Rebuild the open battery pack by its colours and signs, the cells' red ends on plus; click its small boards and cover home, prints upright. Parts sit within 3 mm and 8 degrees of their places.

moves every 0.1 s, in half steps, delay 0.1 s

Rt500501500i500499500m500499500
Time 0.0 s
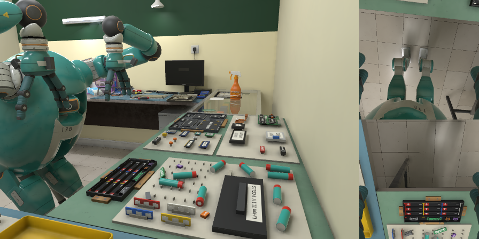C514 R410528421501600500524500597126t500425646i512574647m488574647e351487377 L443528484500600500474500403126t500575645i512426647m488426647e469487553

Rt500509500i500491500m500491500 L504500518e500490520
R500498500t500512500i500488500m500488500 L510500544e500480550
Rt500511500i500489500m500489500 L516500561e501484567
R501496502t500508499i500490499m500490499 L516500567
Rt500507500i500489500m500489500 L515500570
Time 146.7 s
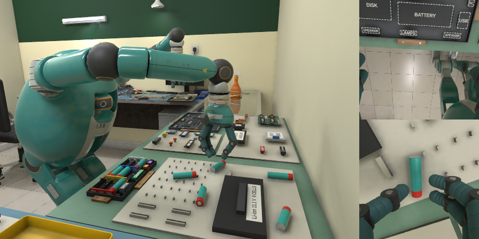C514 R528565428500600500421500561024t500479645i512520646m488520647e455498415 L498528574500600500470500405126t500575645i512426647m488426647e469488641

R500510496500502500500
R502522490
R503528492500502500500
R501526497
R500522500
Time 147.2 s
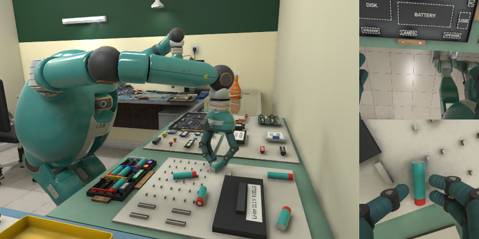C514 R528570426500600500422500562024t500479645i512520646m488520647e455501415 L498528574500600500470500405126t500575645i512426647m488426647e469488641

R500516500
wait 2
R500500500
hold
Rt500503501i500497501m500495500
Rt500504501i500496501
Rt500504500m500494500
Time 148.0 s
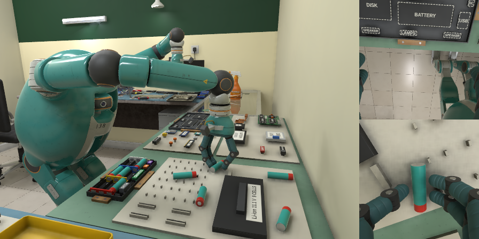C514 R528572426500600500422500562022t500480646i512519647m488519647e455503415 L498528574500600500470500405126t500575645i512426647m488426647e469488641

Rt500506500i500494500m500494500
Rt500506500i500494500m500494500
Rt500501500i500494500m500499500
Rt500504498i500497498m500496498
Rt500509496i500493497m500493497
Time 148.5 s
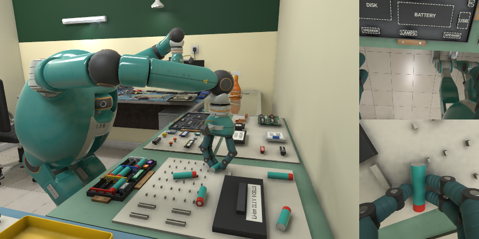C514 R528572426500600500422500562015t500483647i512514648m488514648e455502415 L498528574500600500470500405126t500575645i512426647m488426647e469488641

Rt500515493i500491495m500490495
Rm500490496
R500498500i500490496m500490496
R500492500
R500484500
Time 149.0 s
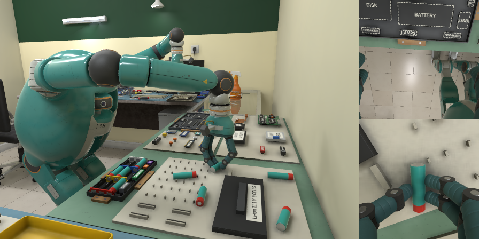C514 R528572426500600500422500562012t500484645i512514646m488513646e455502415 L498528574500600500470500405126t500575645i512426647m488426647e469488641

R501476502
R497468499500506500500e496476500
R477466493503528501500
R455470483503554503500
R434478474504574505500
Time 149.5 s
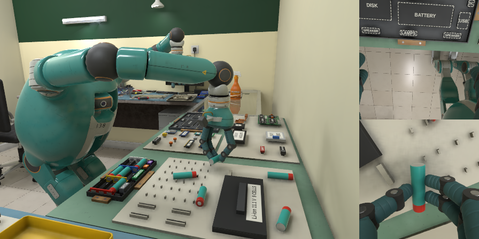C514 R525564425500600501432499573012t500484645i512514646m488513646e451497411 L499528575500600500470500405126t500575645i512426647m488426647e469487642

R422480471506584504500e429472437
R416484469507588501500e419470440
R415490470507590501500e414474444
R412498469508590503500
R416494469506590499500
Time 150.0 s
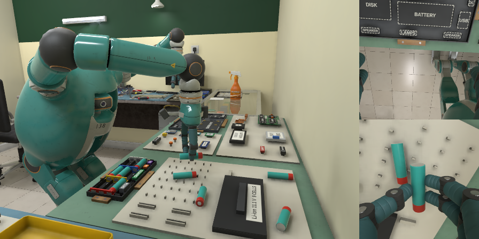C514 R503560418501600508506492600012t500484645i512514646m488513646e428490395 L498528574500600500470500405126t500575645i512426647m488426647e469488642

R415502470506590499500
R415502470505590498500
R415504470505590496500
R415506470505590496500
R415508470505590496500
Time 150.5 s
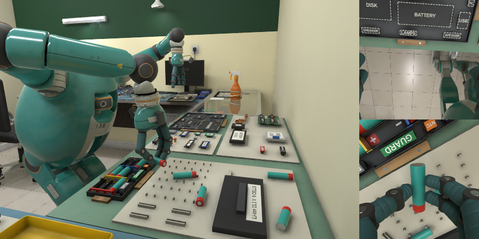C514 R479561410512599508578486561012t500484645i512514646m488513646e398489387 L498528574500600500470500405126t500575645i512426647m488426647e469488642

R415512472504590494500
R418516473501588493500
R425516474500582496500
R444514481501564497500
R462512488500544500500
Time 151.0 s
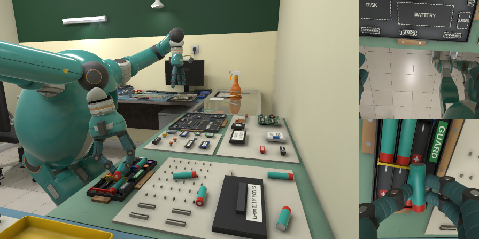C514 R457565402520598497597480486012t500484645i512514646m488513646e374489388 L498528574500600500470500405126t500575645i512426647m488426647e469488642

R482508495500522500500
hold
R500500500
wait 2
R502502499
R502504499500496500500
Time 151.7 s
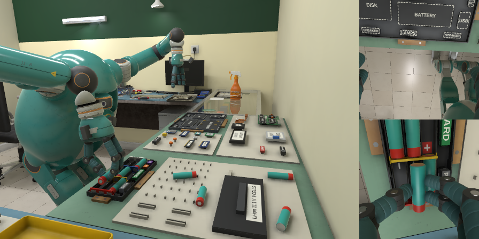C514 R454566401520598494594479472012t500484645i512514646m488513646e372489389 L498528574500600500470500405126t500575645i512426647m488426647e469488642

R502508499
R500512500
R500514500498500501500
R501512502
R501508502
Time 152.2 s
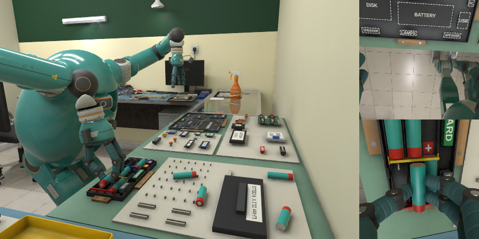C514 R454569401520598494594479474012t500484645i512514646m488513646e374489388 L498528574500600500470500405126t500575645i512426647m488426647e469488641

R500504500
hold
hold
Rt500510496i500493497m500492497
Rt500503499i500497499m500497499
Rt500499500i500501500m500501500
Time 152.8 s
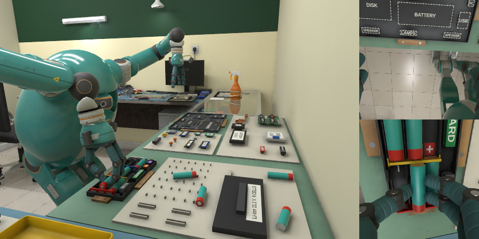C514 R454570401520598494594479474013t500484645i512514646m488513646e374489388 L498528574500600500470500405126t500575645i512426647m488426647e469488641

Rt500498500i500502500m500502500
Rt500497500i500504500m500504500
Rt500496500i500505500m500506500
hold
Rt500498500i500503500
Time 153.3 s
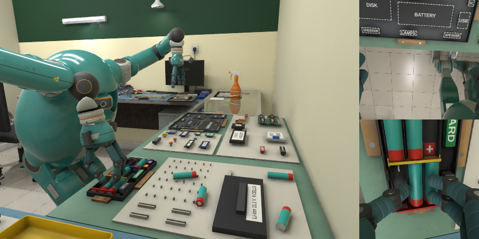C514 R454570401520598494594479474022t500480646i512519646m488519646e374489388 L498528574500600500470500405126t500575645i512426647m488426647e469488642

hold
R500490500
R504476498
R527466492502500504500
R557462486504498509500
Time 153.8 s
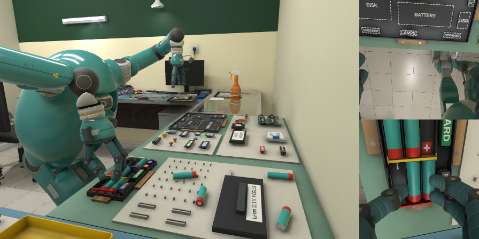C514 R457565400519598494594480474024t500479646i512520646m488520647e375489388 L498528574500600500470500405126t500575645i512426647m488426647e469488641

R586468482503496512500
R602476479503496512500e614492496
R610486476502498510500
R611492473501498508500
R608504472502498510500
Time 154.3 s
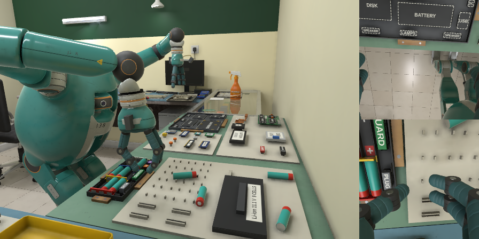C514 R483559394508600498597491476024t500479646i512520646m488520647e405488388 L498528574500600500470500405126t500575645i512426647m488426647e469487642

R608508472502498510500e622512534
R602514475500498509500e619520542
R594516476500498509500e614528550
R573520481e587528545
R551520486500498500500
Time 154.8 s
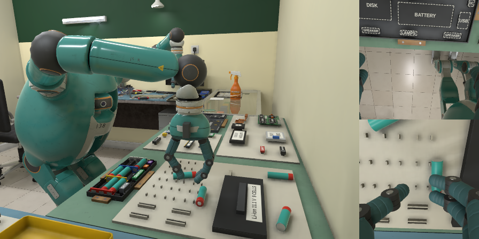C514 R509563388499600500598501478024t500479646i512520646m488520647e436495399 L499528574500600500470500405126t500575645i512426647m488426647e469488641

R526512491
hold
hold
hold
hold
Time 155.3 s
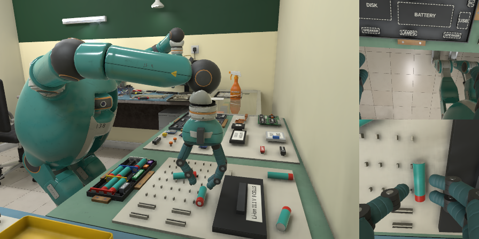C514 R512565387500600500598500479024t500479646i512520646m488520647e440497401 L498528574500600500470500405126t500575645i512426647m488426647e469488641

hold
hold
R502500499
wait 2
R500510496498502501500
R499522492498504501500
R499528494
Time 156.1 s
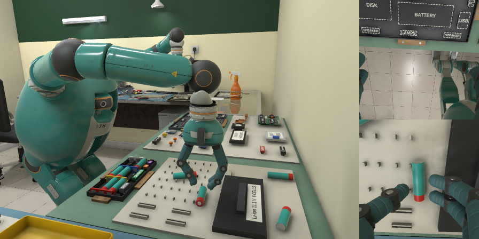C514 R513566386500600499598500478024t500479646i512520646m488520647e441498401 L498528574500600500470500405126t500575645i512426647m488426647e469488642

R498528496
R500522500
R500516500
hold
hold
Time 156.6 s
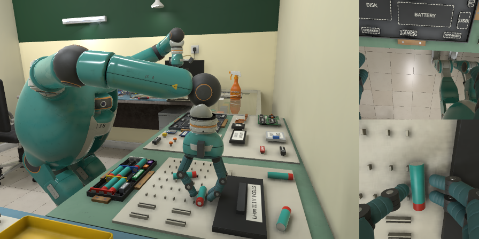C514 R512572385500600499597500477024t500479646i512520646m488520647e441501401 L498528574500600500470500405126t500575645i512426647m488426647e469488641

hold
Rt500505500i500495500m500495500
R500500500
Rt500505500m500495500
Rt500505500i500495500m500495500
Rt500501500i500495500m500495500
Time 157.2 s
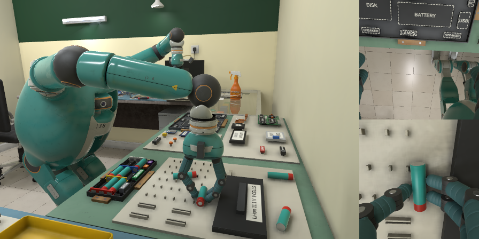C514 R512572385500600499597500477016t500483646i512516647m488516647e441501401 L498528574500600500470500405126t500575645i512426647m488426647e469488641

Rt500502499i500499499m500498499
Rt500507497i500496498m500495498
Rt500513494i500493496m500492496
R500496500t500514494i500491496m500491496
R500490500i500491497
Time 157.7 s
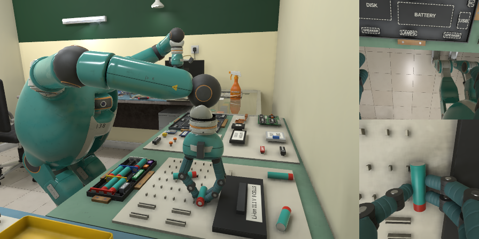C514 R512572385500600499597500477012t500485645i512515646m488514646e441501401 L498528574500600500470500405126t500575645i512426647m488426647e469488641

R500480500m500490496
R500470500
R485464505499500498500i500490497
R451462513499502494500
R420466517498502490500e394450448
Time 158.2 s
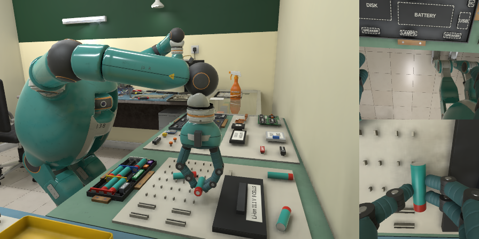C514 R508564387502600499597498477012t500485645i512515646m488514646e433495397 L499528574500600500470500405126t500575645i512426647m488426647e469488642

R403476523498502490500
R392486528498502490500
R387494530500502489500
R383498532500502491500
R381504533499502492500
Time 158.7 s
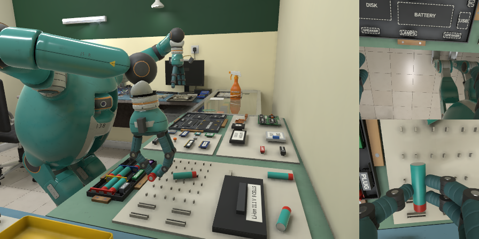C514 R478560394513599496596487474012t500485645i512514647m488514646e399489387 L498528574500600500470500405126t500575645i512426647m488426647e469487642

R383512532499502492500
R387520530499502492500
R400522526499502492500
R428520521500502496500
R457514512e458508510
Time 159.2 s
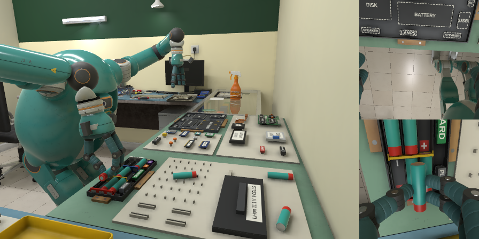C514 R451565402521598494594478473012t500485645i512514647m488514646e369489390 L498528574500600500470500405126t500575645i512426647m488426647e469487642

R483508505
R496502502
hold
hold
R500502500
R500506500
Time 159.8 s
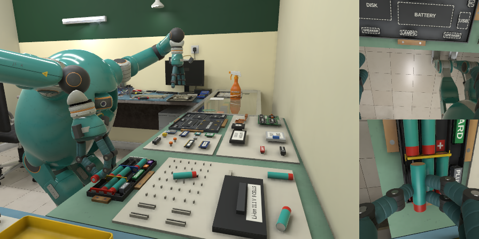C514 R449566402520598494594479472012t500485645i512514647m488514646e367490390 L498528574500600500470500405126t500575645i512426647m488426647e469487642

R498512501
R498514501
R500512500
R502512499
R500510500
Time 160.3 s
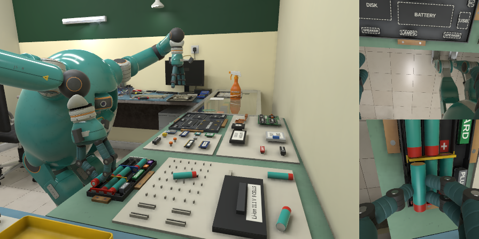C514 R449569403520598494594479472012t500485645i512514647m488514646e368490390 L498528574500600500470500405126t500575645i512426647m488426647e469487642

R500506500
hold
hold
hold
Rt500506498i500495498m500495498
Rt500499500i500499500m500499500
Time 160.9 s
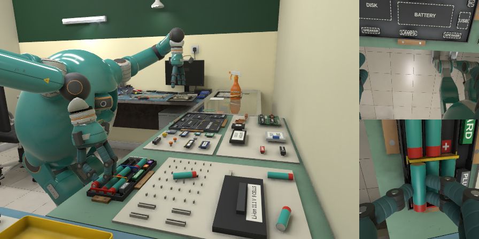C514 R449570402520598494594479472012t500485645i512515647m488514646e368490390 L498528574500600500470500405126t500575645i512426647m488426647e469487642

Rt500498500i500502500m500502500
Rt500498500i500503500m500503500
Rt500497500i500504500m500504500
Rt500496500i500505500m500504500
Rm500503500
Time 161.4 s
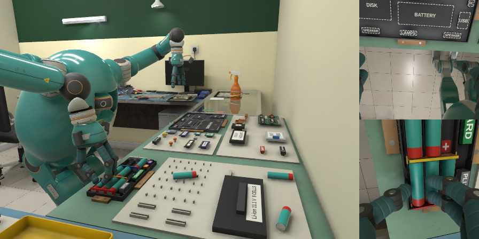C514 R449570402520598494594479472020t500481645i512518647m488518646e368490390 L498528574500600500470500405126t500575645i512426647m488426647e469487642

Rt500498500m500502500
R500494500
R500482500m500501500
R516470502501502502500
R543460503502504505500t500499500
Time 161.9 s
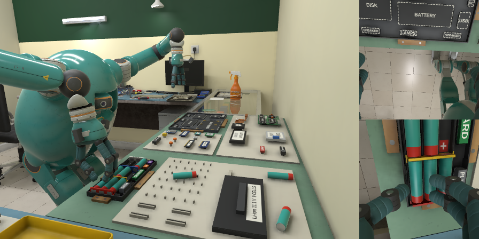C514 R450566403520598494594480472024t500479645i512521647m488520646e368490390 L498528574500600500470500405126t500575645i512426647m488426647e469487642

R573460503501508508500
R596464504502510510500
R610472506504510509500
R614482507503512507500e627488505
R614490507501512508500
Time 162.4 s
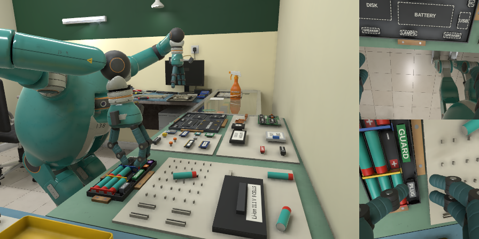C514 R476558404511599496592489463025t500478645i512521647m488520646e398488387 L498528574500600500470500405126t500575645i512426647m488426647e469487641

R613492505501510508500
R613500505503510507500
R613506505503512507500
R613510505502512505500e618516555
R611516504502510505500e612520567
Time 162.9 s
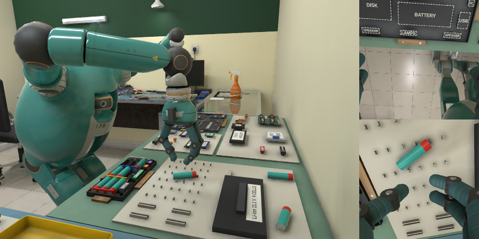C514 R507558405502600499588498453025t500478645i512521647m488520646e432490398 L498528574500600500470500405126t500575645i512426647m488426647e469487641

R593518503502508504500
R564518502501506502500
R535510500499504498500
R513506499
R504502498
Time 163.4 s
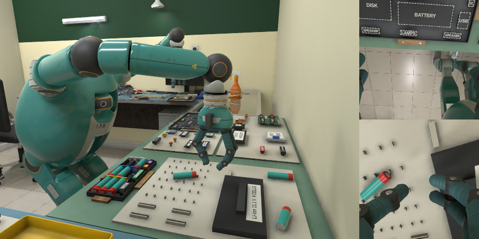C514 R522561405500600500586500449025t500478645i512521647m488520646e448495409 L498528574500600500470500405126t500575645i512426647m488426647e469487641

hold
hold
B503498500
B510493500
B519486500
B529479500
